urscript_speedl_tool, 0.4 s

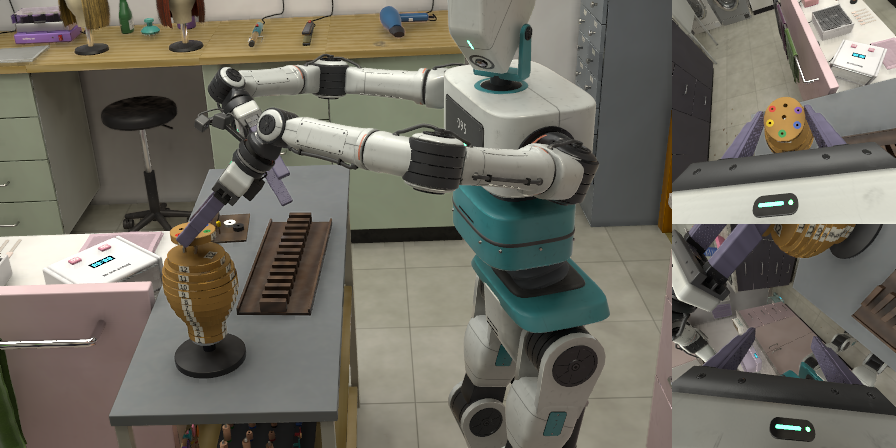R -141 698 1573, 44 58 -69, -4 78 63, 105. L -300 712 1434, -68 73 5, 13 5 99, 75. Base. Camera 994, -2 45 89, 100 6 0

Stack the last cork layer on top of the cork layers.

speedl(in_tool([0.000, 0.000, 0.000, 0.00, 0.00, 0.00]), a=5) # right
rq_move(47) # right
speedl(in_tool([-0.014, 0.002, 0.015, 0.00, 0.00, 0.00]), a=5) # left
rq_move(131) # left
set_base([0.000, 0.000, 0.000])
